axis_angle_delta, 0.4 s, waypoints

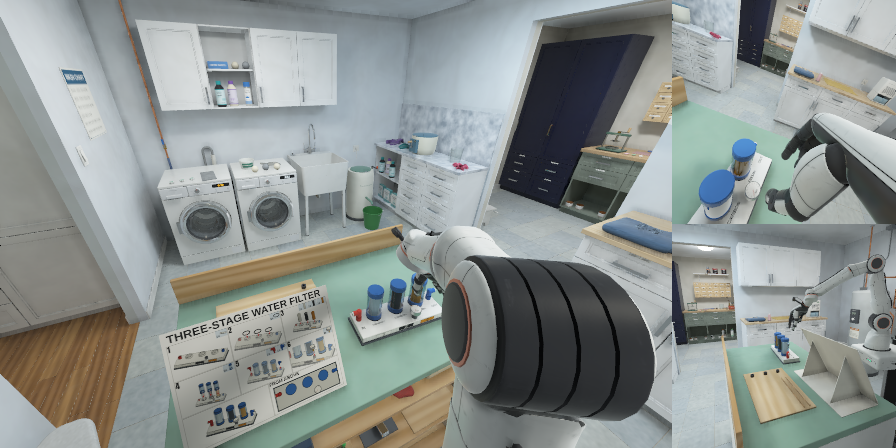R 590 -282 1066, 28 -1 -96, 13 -99 5, 36, tips 22 27 177, 22 106 178, 9 61 105, -14 58 93, -30 55 85. Base. Camera 30 137 1644, 86 -18 -48, -20 -98 0

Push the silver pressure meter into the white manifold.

done
